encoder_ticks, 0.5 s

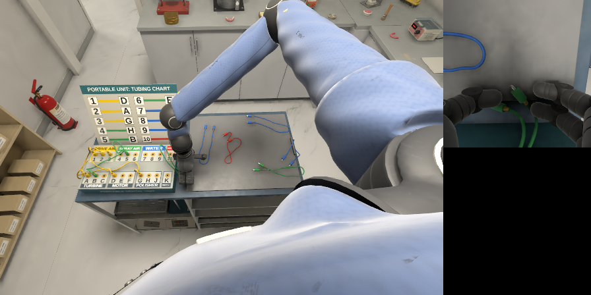R joints 80 25 -122 112 -58 -21 22, 549 -77 20, -1 0 -100, -88 48 1, 39, tips 0 -32 158, 15 30 160, -15 30 160. Torso joints 920. Base. Head -25 58. Camera 120 -35 900, 47 -22 -85, -43 -90 0
2961,2332,655,3318,1386,1810,2298,39,0,-32,158,15,30,160,-15,30,160,920,0,0,2048,1760,2711

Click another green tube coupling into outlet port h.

2955,2332,653,3312,1391,1805,2292,39,0,-32,158,15,30,160,-15,30,160,920,0,0,2048,1762,2711
